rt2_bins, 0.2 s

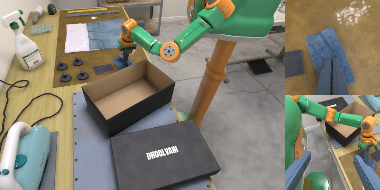R 224 -65 388, 3 73 -68, 99 -12 -8, 80. L 423 57 40, 15 -36 -92, -93 -37 0, 2. Camera 311 821 583, 1 -68 -73, -100 -5 3

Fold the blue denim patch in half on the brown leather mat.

0 128 128 128 128 128 128 0 131 130 126 128 128 139 255
